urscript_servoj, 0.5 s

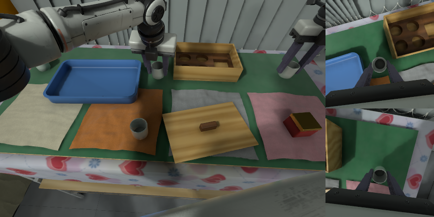R joints 104 62 -114 55 102 -85 7, 500 -571 72, 0 0 -100, -27 -96 0, 49. L joints 92 -9 -97 50 86 -71 38, 604 -99 66, 29 -12 -95, -38 -93 0, 48. Torso joints 397. Base. Head -12 53. Camera 142 -16 458, 58 -13 -80, -22 -98 0
servoj([1.8181, 1.0852, -1.9833, 0.9672, 1.7768, -1.4827, 0.1203]) # right
rq_move(157) # right
servoj([1.6113, -0.1485, -1.6997, 0.8721, 1.4930, -1.2376, 0.6664]) # left
rq_move(159) # left
set_torso([0.397])
set_base([0.000, 0.000, 0.0000])
set_head([-0.2172, 0.9298])

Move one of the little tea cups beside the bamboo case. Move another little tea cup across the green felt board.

servoj([1.7529, 1.0857, -1.9745, 0.9656, 1.7824, -1.4239, 0.1191]) # right
rq_move(165) # right
servoj([1.5748, -0.1495, -1.7125, 0.8697, 1.4674, -1.2097, 0.6730]) # left
rq_move(167) # left
set_base([0.000, 0.000, -0.0001])
